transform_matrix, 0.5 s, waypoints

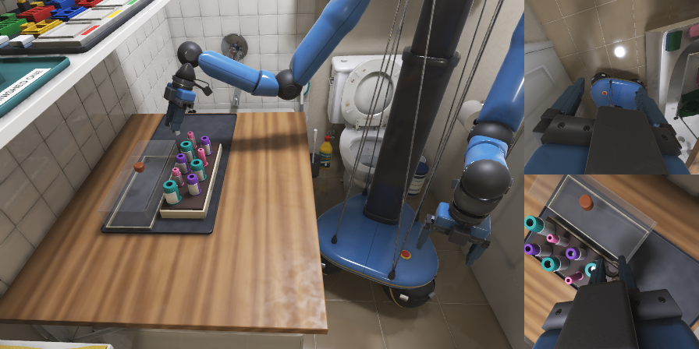R 453 -678 158, 47 -17 -87, -34 -94 0, 25. L 510 150 55, 0 0 -100, 0 -100 0, 94. Camera 1078 -10 683, -66 -37 -66, -46 89 -4
right matrix: 0.816 -0.337 0.469 0.453 -0.292 -0.941 -0.169 -0.678 0.498 0.001 -0.867 0.158; gripper: 0.025
left matrix: 1.000 0.000 0.000 0.510 0.000 -1.000 0.000 0.150 0.000 0.000 -1.000 0.055; gripper: 0.094

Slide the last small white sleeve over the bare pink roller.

right matrix: 0.835 0.264 0.483 0.474 0.228 -0.965 0.132 -0.574 0.501 0.000 -0.865 0.162; gripper: 0.022
left matrix: 1.000 0.001 0.000 0.510 0.001 -1.000 0.000 0.150 0.000 0.000 -1.000 0.055
